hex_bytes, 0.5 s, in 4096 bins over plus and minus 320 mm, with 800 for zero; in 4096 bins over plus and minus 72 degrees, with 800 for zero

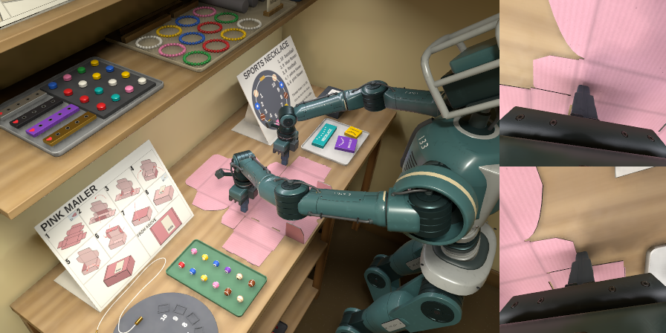R 138 1086 1249, 1 100 0, 54 -1 84, 0. L -13 1083 1007, 0 100 0, 53 0 85, 0. Base. Camera 1098, 0 66 75, 100 0 0

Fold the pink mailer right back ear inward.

7FC7987058788017FFFFF800800800800800800FFF800800800
